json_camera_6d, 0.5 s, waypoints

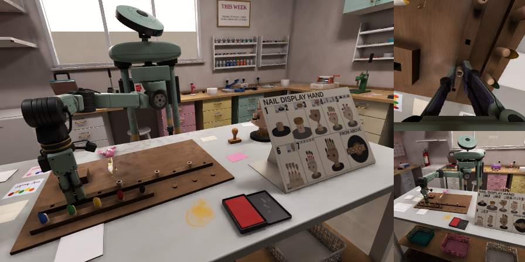R -354 182 534, 4 93 37, 63 26 -73, 14. Base. Camera 378, -6 -94 -34
{"arm": {"position": [-0.354, 0.182, 0.534], "rotation": [0.773, -0.263, 0.577, 0.633, 0.261, -0.729], "gripper": 0.014}, "base": [0.000, 0.000, 0.000]}

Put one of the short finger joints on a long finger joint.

{"arm": {"position": [-0.322, 0.119, 0.533], "rotation": [0.773, -0.263, 0.577, 0.633, 0.260, -0.729], "gripper": 0.000}, "base": [0.000, 0.000, 0.000]}
